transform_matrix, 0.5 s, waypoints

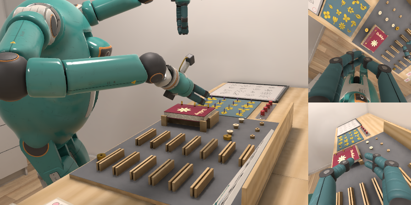R 463 -288 159, 57 68 -47, 64 -72 -27, 24, tips 0 -21 146, 12 20 147, -12 20 147. L 468 -18 336, 1 0 -100, -1 -100 0, 0, tips 0 5 145, 12 -3 146, -12 -3 146. Base. Camera 312 -1148 375, 3 96 -26, 100 -4 -5
right matrix: 0.516 0.643 0.566 0.463 0.148 -0.718 0.680 -0.288 0.844 -0.267 -0.466 0.159; gripper: 0.024; thumb: 0.000 -0.021 0.146; index: 0.012 0.020 0.147; middle: -0.012 0.020 0.147
left matrix: 1.000 -0.015 0.005 0.468 -0.015 -1.000 0.003 -0.018 0.005 -0.003 -1.000 0.336; gripper: 0.000; thumb: 0.000 0.005 0.145; index: 0.012 -0.003 0.146; middle: -0.012 -0.003 0.146
base: 0.000 0.000 0.000

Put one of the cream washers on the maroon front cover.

right matrix: 0.558 0.773 0.302 0.489 0.605 -0.628 0.490 -0.291 0.568 -0.090 -0.818 0.134; thumb: 0.000 -0.022 0.146
left thumb: 0.000 0.004 0.144; index: 0.012 -0.002 0.146; middle: -0.012 -0.002 0.146
